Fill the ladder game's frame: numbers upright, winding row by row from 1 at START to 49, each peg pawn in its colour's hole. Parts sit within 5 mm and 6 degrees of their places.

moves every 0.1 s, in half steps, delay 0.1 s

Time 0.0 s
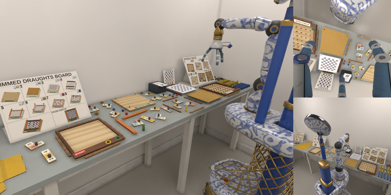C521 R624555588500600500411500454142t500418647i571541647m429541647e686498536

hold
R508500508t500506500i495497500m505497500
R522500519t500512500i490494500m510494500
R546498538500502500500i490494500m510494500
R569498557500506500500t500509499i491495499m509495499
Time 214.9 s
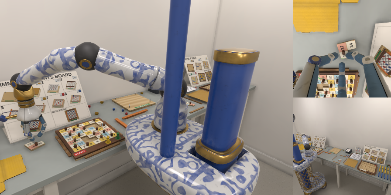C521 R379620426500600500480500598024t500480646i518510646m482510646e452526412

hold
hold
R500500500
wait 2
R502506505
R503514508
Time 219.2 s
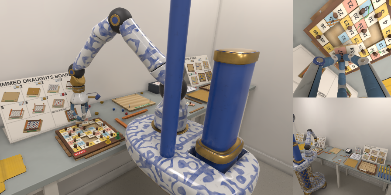C521 R422615468500600500474500403006t500489645i509505646m489506646e478495451

R541532536500470500500e508506532
R524534520e497512521
R508526508e491514509
R500514500501500498500i486491491m515492491e492508503
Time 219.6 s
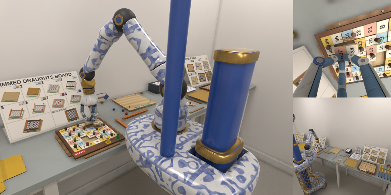C521 R429621474500600500493500400006t500489645i509505646m489506646e478496456

R500506500e496504500
R500502500500500500500e498500499
R500500500e501500498
Re501498498
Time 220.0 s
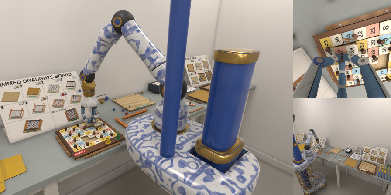C521 R429623474501600500493500400006t500489645i509505646m489506646e477497456

hold
hold
hold
R500502500500494500500
R498506499498490499500
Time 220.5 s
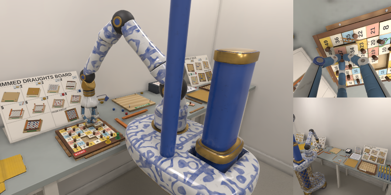C521 R429623474501600500494500400006t500489645i509505646m489506646e477497456

R498508499
R500506500
R500506500
R500506500
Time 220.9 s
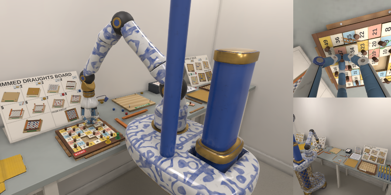C521 R429624474501600499498499400006t500489645i509505646m489506646e477498457

R499508502
R500508500
R500506500
R500504500
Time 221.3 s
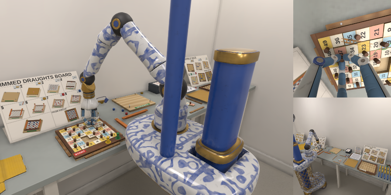C521 R429626474501600499498499400006t500489645i509505646m489506646e476500458

R500502500
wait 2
Rt500506497i493495496m507495496
Rt500499500i499500500m501500500
Ri501500500m499500500
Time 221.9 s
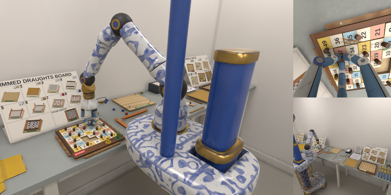C521 R429627474501600499498499400007t500489646i510505646m489506646e475500458

Rt500499500i501501500m499501500
Rt500498499i502501499m498501499
hold
Rt500499500
Ri502501500m500501500
R500490500t500495501i505503501m496503501
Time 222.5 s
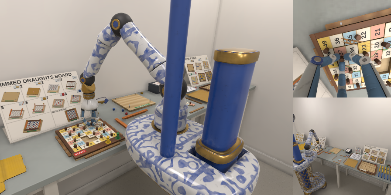C521 R429627474501600499498499400013t500485645i512506645m487507645e475500458

R500474500i505503501
R512460508t500495501i504503501
R535454520500502500500
R563462535500508500500i501501500
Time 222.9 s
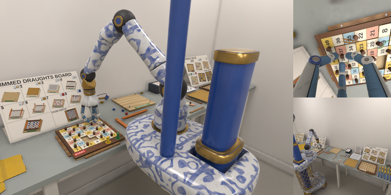C521 R430620476501600500498500400023t500481646i517509646m483510646e478497457

R587476550500516500500
R601488558501524498500
R607496561501532498500
R605500560500540500500
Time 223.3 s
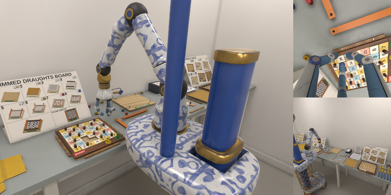C521 R452616488501600500480500402024t500480647i517510646m483510646e493489460

R605500560500546500500e539488515
R604500557501548498500
R601500558501550498500
R603500559501550498500
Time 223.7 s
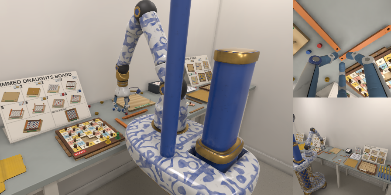C521 R474616502500600500447500415024t500480647i517510646m483510646e502486465

R605500560501550498500
R604500557501550498500
R602502556500548500500
R603502559500548500500
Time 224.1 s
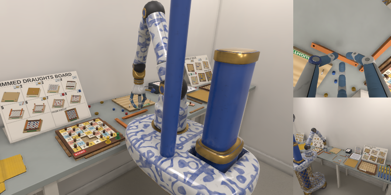C521 R494616513500600500422500437024t500480647i517510646m483510646e508487469

R603500559501548498500
R603500559501550498500e526516529
R601500558501550498500e526518531
R601500558503548499500e528520535
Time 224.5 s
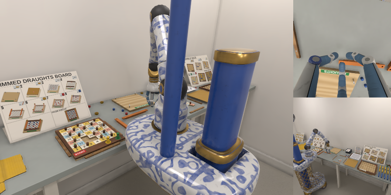C521 R516616527500600499405500470024t500480647i517510646m483510646e516489476

R602500556503548499500
R603500559501550498500
R603500559500550500500
R605502560502550501500
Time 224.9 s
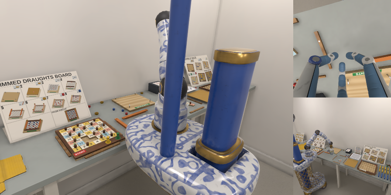C521 R538616540500600499400500506024t500480647i517510646m483510646e523495484

R605500560503550499500
R603500559501546498500
R603500559501540498500
R607502561503532499500
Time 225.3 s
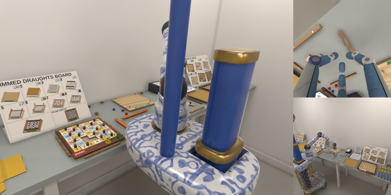C521 R563617555500600499410500544024t500480647i517510646m483510646e534507495

R603504559503524499500e554568537
R595504553503516499500e552570532
R576506545502508501500
R552510530
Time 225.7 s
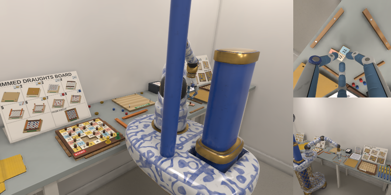C521 R581617565500600499417500555024t500480647i517510646m483510646e543519501

R526516516
R508514506
R501508503501500498500
hold
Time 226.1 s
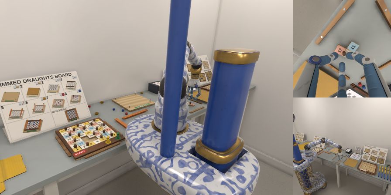C521 R587620569500600500417500556024t500480647i517510646m483510646e549527504

hold
hold
hold
R494502504
R489508506
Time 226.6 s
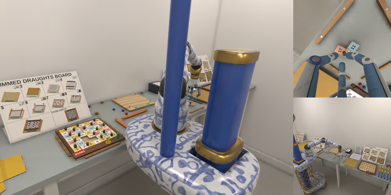C521 R586621569500600500417500556024t500480647i517510646m483510646e549527504

R491524505
R497538501t500503500i498499500m502499500
R500536500t500505500i496498500m504498500
R498524499t500505500
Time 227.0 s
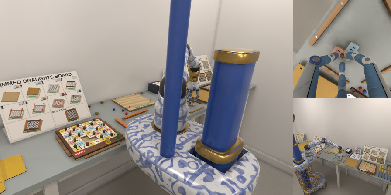C521 R585626570500600500417500555022t500481647i517510646m483510646e549530505

R500512500t500505500i496498500m504498500
R500504500t500505500i496497500m504498500
Ri496497500m504498500
Rt500503499i497498499m503498499
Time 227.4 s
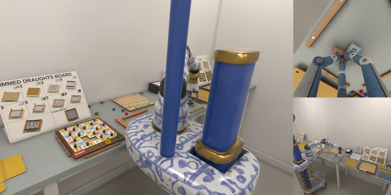C521 R585629570500600500417500556011t500487647i512507647m488507647e549532505

Rt500508496i490494494m510494494
Rt500513493i484491490m515491490
Rt500511494i487492492m513492492
Rt500510495i488493493m512493493
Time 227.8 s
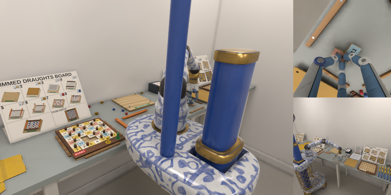C521 R585629570500600500417500556006t500490646i510506646m490506645e549532505

R500496500t500509495
R500482500
R497464497
R481448483500498500500
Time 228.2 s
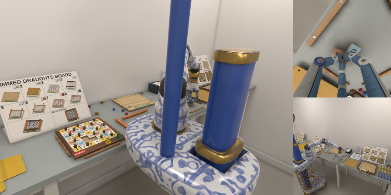C521 R585625569500600500417500556007t500490646i510506646m490506646e549529505

R458444466500494500500
R432456446500486500500
R415474431500476500500
R405488423500466500500e442418452
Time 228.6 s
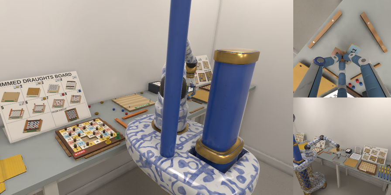C521 R574616561500600501413500549007t500490646i510506646m490506646e542516500

R404496420497458501500
R407498424497452501500t500510495i487493492m513493493
R410498427497446501500
R410500427498442499500
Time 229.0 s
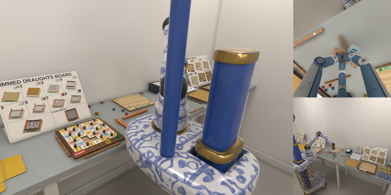C521 R554615544500600501402500519006t500490646i510506646m490506646e532499489

R411500430498442499500
R411498430497442501500
R412498428497442501500
R412500428497444501500
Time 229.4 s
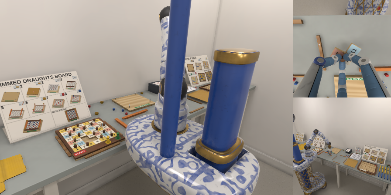C521 R535615528500600501403500475006t500490646i510506646m490506646e527490478

R411500430499444502500t500509495i488493493m512493493
R413498431500444500500
R412498428498442499500e469480462
R412498428497444501500e468484464
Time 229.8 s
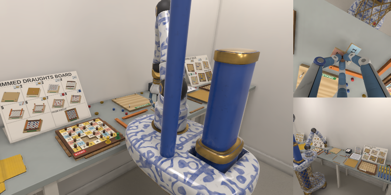C521 R514615510501600501426501433006t500490646i510506646m490506646e520483467

R414500429499444502500
R413500431499444502500
R411498430498442499500
R413498431498444499500
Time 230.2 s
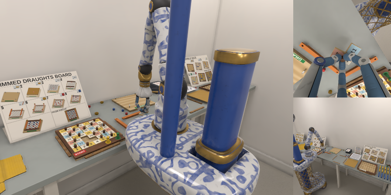C521 R495615494501600501461501408006t500490646i510506646m490506646e513481459

R414500429499444502500
R414500429499444502500
R412498428499442502500
R409498429497442501500
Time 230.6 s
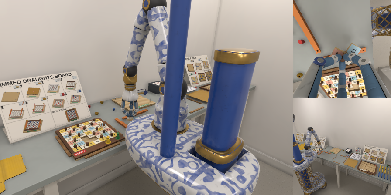C521 R477615478500600501502501400006t500490646i510506646m490506646e507480453

R411500430497444501500
R411500430499444502500
R410498427499446502500
R407500424500452500500e450514480
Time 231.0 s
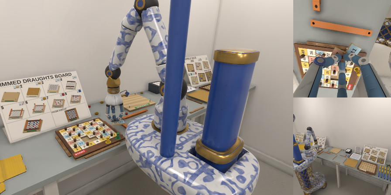C521 R458615462500600501543501410006t500490646i510506646m490506646e498482450

R404502425499460502500e446518478
R406506425497470501500
R414510429497480501500
R430522445499488502500
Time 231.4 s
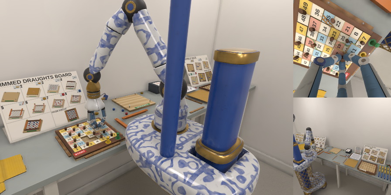C521 R440615447501600500562500422006t500490646i510506646m490506646e489485447

R455534464
R478534481
R494526495
hold
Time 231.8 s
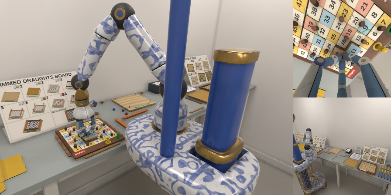C521 R432622440500600500565500424006t500490646i510506646m490506646e478492444

R501504503
hold
hold
hold
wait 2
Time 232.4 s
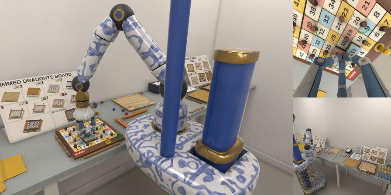C521 R432623440500600500565500424006t500490646i510506646m490506646e477493445

R503502499501498498500
R503506499
R501510498
R500510500
R500510500
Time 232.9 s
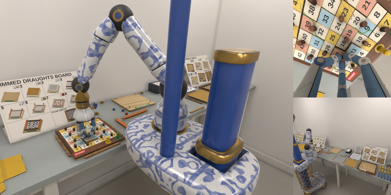C521 R432625440500600501566500425006t500490646i510506646m490506646e476494444

R501510503
R501508503
R499506502
hold
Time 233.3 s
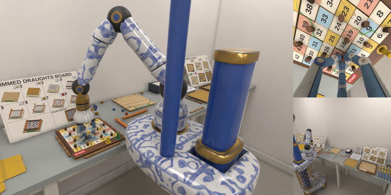C521 R432627440500600501566500424006t500490646i510506646m490506646e475495445

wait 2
Rt500505498i494496497m507496497
Rt500501500i499500500m501500500
Rt500499500i501500500m499500500
Rt500498500i501501500m499501500
Rt500498499i502501499m498501499
Rt500498499
hold
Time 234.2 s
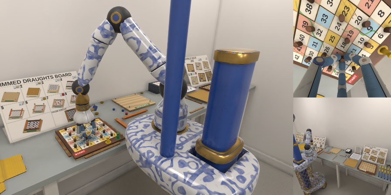C521 R432627440500600501566500424011t500487646i512507646m488507646e475495445

Rt500498500i501501500m499501500
R502492501t500494501i504503501m496503501
R502476501t500494501m496503501
R503450499t500493501i506503501m494503501
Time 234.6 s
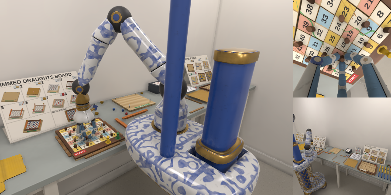C521 R432626440500600501566500424018t500483646i515509646m486509646e475495445

R503420499t500490500i509505500m491505500
R512402499t500487500i511506500m488506500
R528394495
R552404492
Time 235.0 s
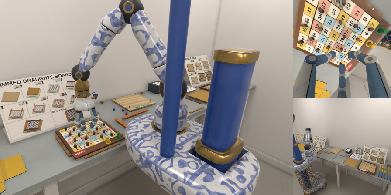C521 R434608440500600501566501424040t500471646i524514646m476514646e486486444

R575428489498500499500i503502500
R582454488
R577474488
R559490491
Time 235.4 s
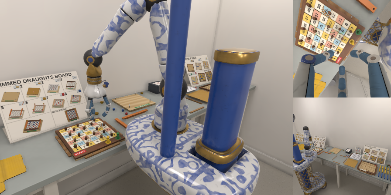C521 R449594438499600500566501424049t500467646i528516646m472516646e507476437

R540498494
R521500496
R509500500
hold
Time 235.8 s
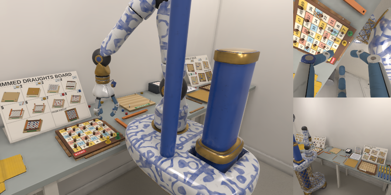C521 R457594437500600500566500425049t500467646i528517646m472516646e515474432

R500500500
hold
hold
hold
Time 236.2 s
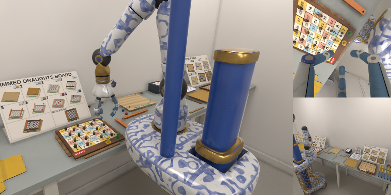C521 R457594437500600500566500424049t500467646i528516646m472516646e515474432

hold
hold
hold
hold
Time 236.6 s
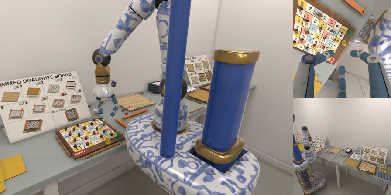C521 R457594437500600500566500424049t500467646i528516646m472516646e515474432

done
